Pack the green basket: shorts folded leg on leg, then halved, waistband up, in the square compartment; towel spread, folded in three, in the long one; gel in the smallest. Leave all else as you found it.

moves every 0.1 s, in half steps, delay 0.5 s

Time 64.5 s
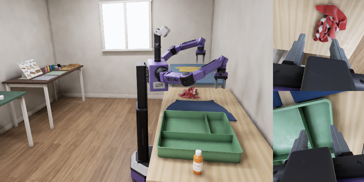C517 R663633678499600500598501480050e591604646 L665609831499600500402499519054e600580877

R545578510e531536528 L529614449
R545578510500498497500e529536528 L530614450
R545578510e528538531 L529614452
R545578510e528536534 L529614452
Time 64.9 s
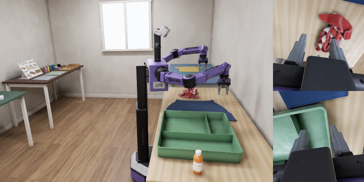C517 R672648679499600500598501480050e596609649 L670630822499600500402499519050e607589874

R545576510 L530614450
R545576510 L530614450
R545578510 L530614450
R544576509 L529610452e524558437
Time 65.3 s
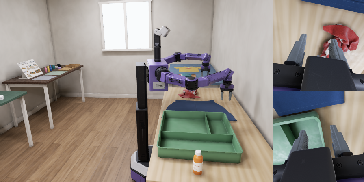C517 R679660681499600500598501480050e601615653 L675647814499600500402499519050e613598869

R538564509e529528547 L524594459500500497500e518554446
R528548507 L520574468e510544458
R517530506 L512544481
R508512503 L506518492
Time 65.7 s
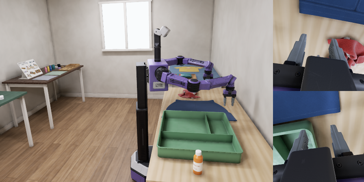C517 R686673682500600500598500481050e606620660 L680666806499600500402499519050e618606861

hold
hold
hold
hold
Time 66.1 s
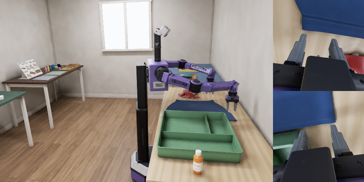C517 R693686684500600500598500481050e611625668 L684686797499600500402499519050e622615851

R501510499500500500490 L503510500500500500490
R506522497 L506522500
R509540498 L508542500
R514552498 L513554499
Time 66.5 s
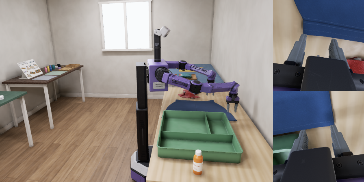C517 R695688684500600500598500481050e612626669 L685688796500600500402500519050e622617849

R516562499 L515562502
R517562498 L517562501500498500500
R514554498500500500500 L514554501
R511540498 L508542500e498528477
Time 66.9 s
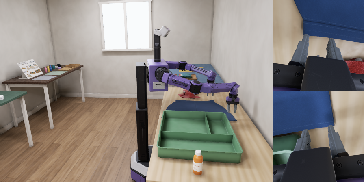C517 R695690684500600500598500481040e612626669 L686690796500600500402500519040e622617849

R506524500 L506524500
hold
hold
hold
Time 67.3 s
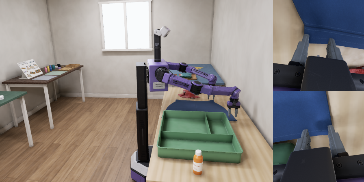C517 R698700684500600500598500481040e615629675 L688700796500600500402500518040e623622844

hold
R501502499 L500502500
R500504500 L500506500
R500506500 L500508500
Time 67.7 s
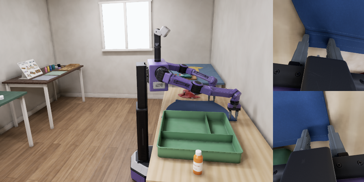C517 R699704684500600500598500481040e617630681 L689704796500600500402500518040e622625841

R500508500 L499508501
R500508500 L499508501
R500508500 L499508501
R499506501 L500508500
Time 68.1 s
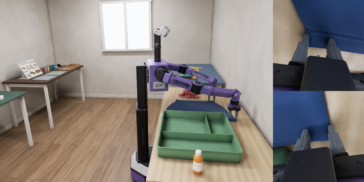C517 R699704684500600500598500481040e617630681 L689704796500600500402500518040e622625841

R500508500 L500508500
R500508500
R500508500
R500508500
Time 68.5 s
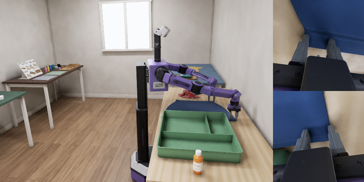C517 R699705684500600500598500481040e617631682 L689705796500600500402500518040e622626841

hold
hold
hold
hold
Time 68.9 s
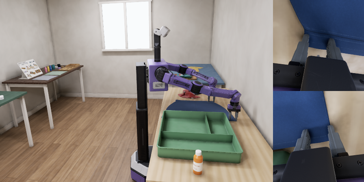C517 R699706684500600500598500481040e617631682 L689706796500600500402500518040e622626840

R500506500500500500494 L500506500500500500494
R497506500 L497506500
R496506501500500500490 L496506501500500500495
R493508501 L493506501
R493508501500500500490 L493506501500500500494
R490506501500498500490 L491506502
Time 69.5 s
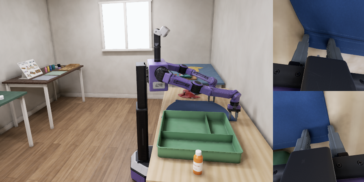C517 R699706684500600500598500481039e617631683 L689706796500600500402500518039e622626840

R493506501500500500490 L493506501501500501495
R493508501501500501500 L493506501
R493508501501500501493 L493506501501500501494
R492506500 L491506502
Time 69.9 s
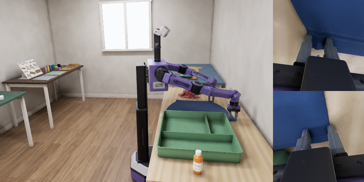C517 R698706684500600500598500481030e617631681 L688706796500600500402500518024e622626841

R490506501500500500494 L491508502500500500493
R487506501500500500494 L487508504500500500493
R487508501 L487508504
hold
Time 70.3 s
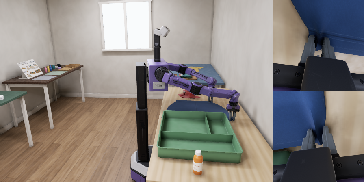C517 R697706684500600500598500481013e616631679 L687706796500600500402500518014e622626843

hold
R499506499
L499506501
R499508499
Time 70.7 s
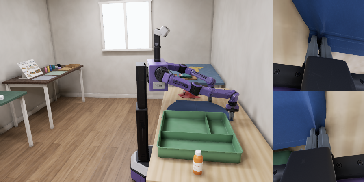C517 R695706685500600500598500481006e614631676 L686706796501600500402501518008e622625844

hold
L499508501
R499506499
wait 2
R494492500499500501500 L497500503501502501500
R489474502 L494492503
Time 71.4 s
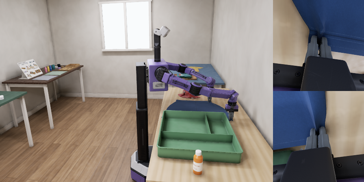C517 R694706685501600501598500482006e613631674 L685706797501600500402501518008e622625846

R479448503499500499500 L487478504501502499500
R467426506499500496500 L480466505500502497500
R457416507e460466430 L473458506499500496500
R450416508499500496500e460470436 L472454504499500496500
R449420509499500496500e457472442 L470458506499500496500
R449426509499500496500 L473460506500500494500
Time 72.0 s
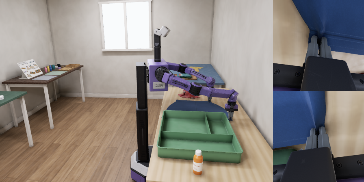C517 R693704685500600500598500482006e613631673 L684705797500600500402500518008e622624846

R447430511499500496500 L471462507500500494500
R446432509499500496500 L470462506499500496500e486480538
R444434510499500496500 L469464507499500496500e486486535
R444434510499500496500 L469466507499500496500e483482537
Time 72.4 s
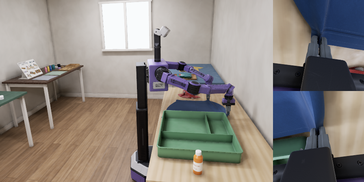C517 R687691686503600499598497482006e607626662 L680698798503600499402503519007e621620853

R443438512499500496500 L469468507499500496500e484484533
R442440510499500496500 L469468504499500496500e486480529
R442440510500500494500 L467468506499500496500e483480532
R440442512 L467468506500500494500e485480528
